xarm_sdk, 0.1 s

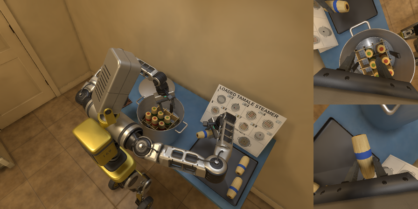R 432 -360 162, 0 30 -95, 56 79 25, 41. L 358 -104 257, 2 -30 -95, -81 55 -19, 60. Base. Camera -181 -513 1109, 47 43 -77, 66 -75 -2
right.set_servo_cartesian([431.6, -359.7, 161.6, 165.4, -9.4, 147.4])
right.set_gripper_position(314)
left.set_servo_cartesian([357.7, -104.4, 256.9, -168.8, -13.7, -126.7])
left.set_gripper_position(462)
base.move(0.0, 0.0, 0.0)

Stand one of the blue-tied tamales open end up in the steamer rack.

right.set_servo_cartesian([415.2, -318.0, 192.1, 163.4, -18.4, 133.8])
right.set_gripper_position(285)
left.set_servo_cartesian([359.2, -102.8, 282.3, -159.3, -15.2, -143.6])
